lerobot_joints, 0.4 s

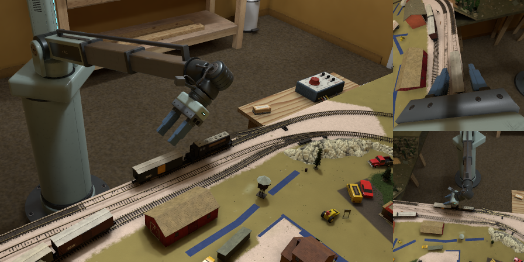R joints 38 104 267 267 -52 -104 -97, 726 -731 1117, -54 -55 -63, -71 70 0, 47. Camera 929 -1699 1821, -10 81 -57, 99 16 4
{"j1.pos": 37.6, "j2.pos": 104.3, "j3.pos": 267.5, "j4.pos": 267.5, "j5.pos": -52.4, "j6.pos": -104.5, "j7.pos": -96.7, "grip.pos": 50}

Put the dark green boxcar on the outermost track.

{"j1.pos": 33.1, "j2.pos": 106.0, "j3.pos": 267.3, "j4.pos": 267.3, "j5.pos": -53.2, "j6.pos": -108.9, "j7.pos": -95.5, "grip.pos": 75}
